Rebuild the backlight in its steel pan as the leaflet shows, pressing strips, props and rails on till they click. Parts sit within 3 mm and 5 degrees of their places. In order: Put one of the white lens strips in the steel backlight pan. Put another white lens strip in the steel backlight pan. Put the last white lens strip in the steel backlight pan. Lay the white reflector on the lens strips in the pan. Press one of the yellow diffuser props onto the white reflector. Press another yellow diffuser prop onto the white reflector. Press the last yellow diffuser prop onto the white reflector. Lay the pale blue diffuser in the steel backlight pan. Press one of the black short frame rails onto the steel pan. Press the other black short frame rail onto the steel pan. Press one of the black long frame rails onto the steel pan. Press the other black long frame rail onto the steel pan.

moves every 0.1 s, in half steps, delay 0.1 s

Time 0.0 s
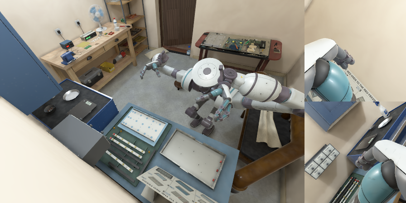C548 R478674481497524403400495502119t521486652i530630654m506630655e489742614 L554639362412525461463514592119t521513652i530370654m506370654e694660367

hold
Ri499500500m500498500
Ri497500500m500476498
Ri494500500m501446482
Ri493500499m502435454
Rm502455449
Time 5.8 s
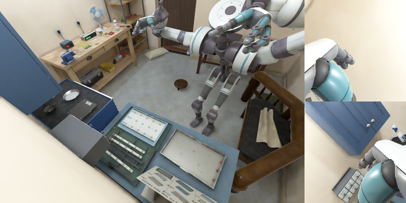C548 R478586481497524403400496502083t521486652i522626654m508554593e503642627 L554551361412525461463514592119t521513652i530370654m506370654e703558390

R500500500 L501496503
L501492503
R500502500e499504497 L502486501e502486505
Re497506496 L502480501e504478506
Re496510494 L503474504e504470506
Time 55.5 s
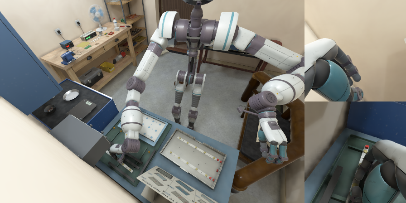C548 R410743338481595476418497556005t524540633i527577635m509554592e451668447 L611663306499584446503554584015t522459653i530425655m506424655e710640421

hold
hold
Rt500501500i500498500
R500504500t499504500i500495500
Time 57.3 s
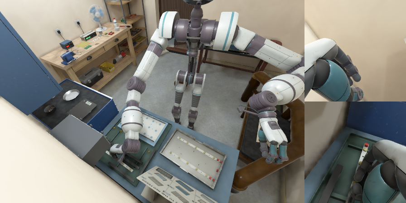C548 R411743338481595476417497556000t525546633i527573635m509554587e451669448 L611663306499584446504554584015t522459653i530425655m506424655e710640421

R498468499t500502499i500499499m500500496
R500476500t500502500m500501498
Rm500501500
hold
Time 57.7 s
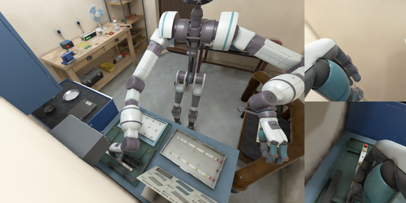C548 R410738338481595476418497556000t524546633i527574635m509554584e449668448 L611663307499584446503554584015t522459653i530425655m506424655e710640421

hold
hold
R532476512500484500500
R562452523500468500500e442508565
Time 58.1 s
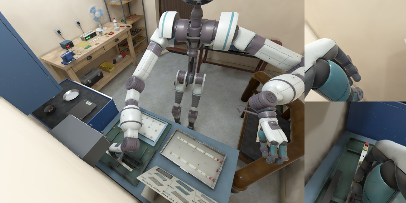C548 R412737338481595476416497554000t524546633i527574635m509555585e448668450 L611663306499584446503554584015t522459653i530425655m506424655e710640421

R580438532502458501500e432504576
R579442531503458499500e443498563
R579456529503458499500e454500555
R577462526503458499500t500502499i500497499e459496549 L501504498500500500500
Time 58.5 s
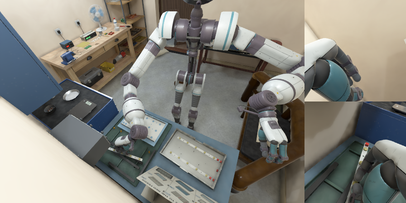C548 R428726344488595472404496528000t524546633i527574635m509555585e436669464 L611663307499584446504554584015t522459653i530425655m506424655e710640421

R576464523503458499500m500500499e463492542
R573466524503458499500m500500498
R572472526504458500500t501503498
R571470523503458499500m500500498
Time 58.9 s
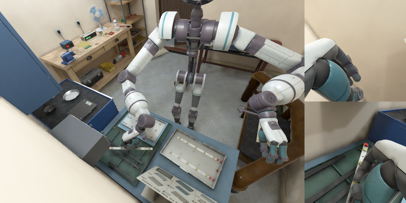C548 R444719349495596471400495500000t524546633i527574636m509555583e430667471 L611663306499584446504554584015t522459653i530425655m506424655e710640421

R571474520503458499500
R571478520503458499500t500503499e476484526
R567480518504458500500e476480521
R566478516503456499500e478480518
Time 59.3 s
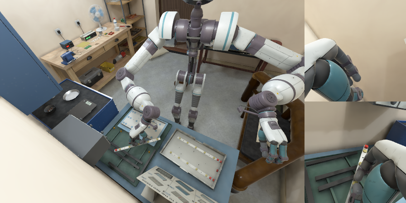C548 R458714353502596472404494471000t524546633i527574636m509555582e425665476 L611663306499584446504554584015t522459653i530425655m506424655e710640421

R566484516503456499500e482486518
R565484513503458499500e484488514
R563484512502458501500e486486511
R563488512502458501500e487486509
